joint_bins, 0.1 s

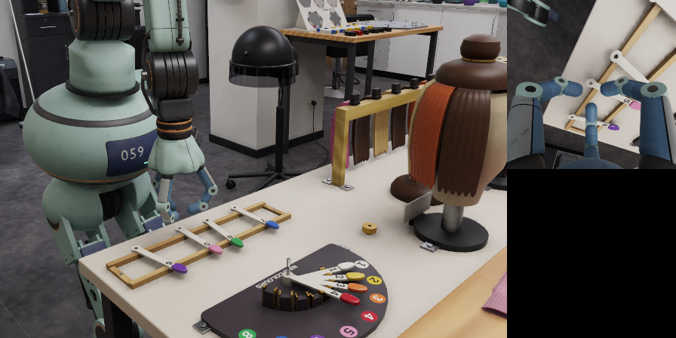R joints 18 34 124 10 15 -23, 357 -125 41, 0 0 -100, 100 -8 0, 28, tips 0 -22 132, 19 11 133, -19 11 132. Torso joints 274. Base. Camera 995 -644 448, -62 70 -36, 75 67 1

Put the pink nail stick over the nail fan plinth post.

128 128 128 128 128 128 51 128 128 128 128 128 128 128 128 128 128 128 128 128
